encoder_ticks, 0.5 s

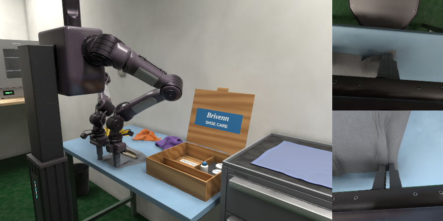R joints 58 29 -124 117 -54 -47 -9, 171 -104 15, 0 0 -100, 0 -100 0, 6. L joints 62 9 -128 110 -58 -41 9, 163 39 13, 0 0 -100, 0 100 0, 0. Torso joints 859. Base. Camera -444 -1035 523, 71 68 -21, 69 -72 0
2707,2379,634,3377,1438,1517,1945,6,2748,2155,593,3302,1387,1587,2147,0,859,0,0,2048

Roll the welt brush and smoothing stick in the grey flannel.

2712,2380,647,3397,1404,1516,1974,12,2756,2158,607,3326,1361,1584,2175,15,859,0,0,2048
